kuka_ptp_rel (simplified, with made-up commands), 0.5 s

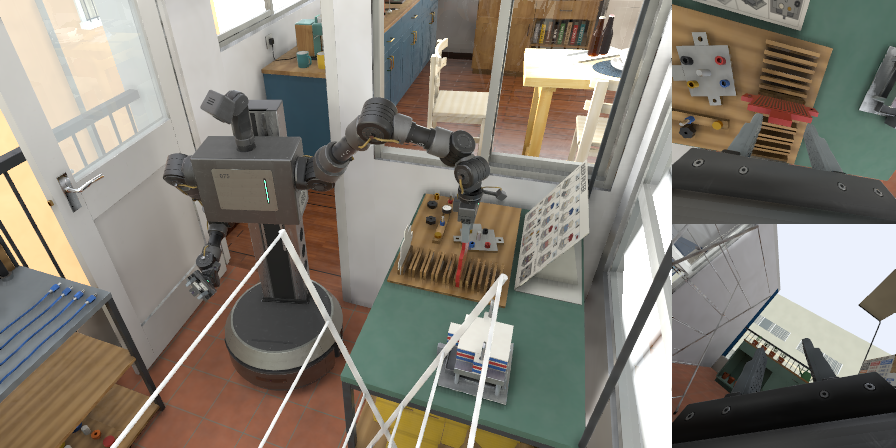R joints -33 -3 0 108 -21 47 116, 344 -173 712, 81 19 56, -31 -67 68, 50. L joints 150 29 101 86 41 50 32, 285 742 972, 1 4 -100, 97 -24 0, 58. Torso joints 552. Base. Camera 1454 572 1862, -79 -16 -59, -15 99 -6

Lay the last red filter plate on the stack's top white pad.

R: PTP_REL {A1 -0.04, A2 0.00, A3 -0.05, A4 0.04, A5 -0.01, A6 0.00, A7 -0.08}
L: PTP_REL {A1 0.51, A2 1.82, A3 0.32, A4 -1.38, A5 0.34, A6 1.56, A7 0.27}
